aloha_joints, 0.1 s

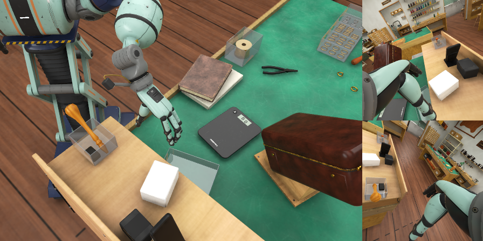R joints 128 14 -84 101 -89 96 -93, 451 40 1307, 0 0 -100, 100 0 0, 96, tips 15 -12 123, 21 106 124, 4 106 125, -13 107 122. L joints -32 134 23 88 89 -58 91, 626 470 1192, 19 -10 -98, -56 -83 -2, 96, tips 15 12 123, 21 -106 124, 4 -106 125, -13 -107 122. Torso joints 450. Camera 1111 510 1895, -60 4 -80, 6 100 1
[-0.552, 2.336, 0.405, 1.541, 1.552, -1.011, 1.583, 1.00, 0.015, 0.012, 0.123, 0.021, -0.106, 0.124, 0.004, -0.106, 0.125, -0.013, -0.107, 0.122, 2.227, 0.253, -1.467, 1.765, -1.555, 1.675, -1.629, 1.00, 0.015, -0.012, 0.123, 0.021, 0.106, 0.124, 0.004, 0.106, 0.125, -0.013, 0.107, 0.122, 0.450]

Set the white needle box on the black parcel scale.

[-0.757, 2.395, 0.504, 1.366, 1.527, -1.028, 1.715, 1.00, 0.015, 0.012, 0.123, 0.021, -0.106, 0.124, 0.004, -0.106, 0.125, -0.013, -0.107, 0.122, 2.226, 0.253, -1.468, 1.767, -1.555, 1.674, -1.628, 1.00, 0.015, -0.012, 0.123, 0.021, 0.106, 0.124, 0.004, 0.106, 0.125, -0.013, 0.107, 0.122, 0.451]
